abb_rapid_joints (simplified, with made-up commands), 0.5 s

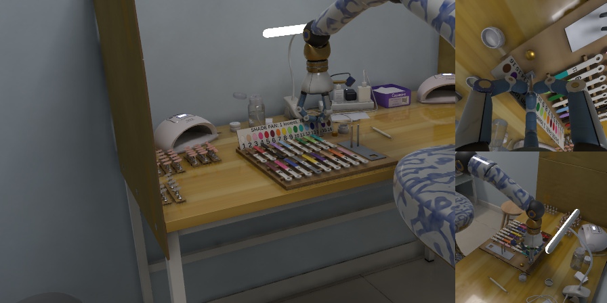R joints -5 57 9 64 -8 60 -111, 650 97 55, -1 0 -100, -58 82 0, 10, tips 0 -15 131, 11 6 131, -11 6 131. Torso joints 474. Base. Camera -647 690 477, 92 -22 -33, -26 -96 -8
MoveAbsJ [-4.8,57.0,8.8,63.5,-8.5,60.4,-111.2], v10, fine, tool0;
g_MoveTo 10.4;
Set_thumb [0.0,-14.8,130.9];
Set_index [10.6,6.3,130.7];
Set_middle [-10.9,6.2,130.6];
Set_torso [473.6];
Set_base [0.0,0.0,0.0];

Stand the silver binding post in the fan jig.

MoveAbsJ [-4.8,57.0,8.8,63.6,-8.5,60.3,-111.2], v10, fine, tool0;
g_MoveTo 0.0;
Set_thumb [0.0,-6.9,132.6];
Set_index [5.3,2.4,132.7];
Set_middle [-6.1,3.6,132.3];
Set_base [0.0,-0.1,0.0];
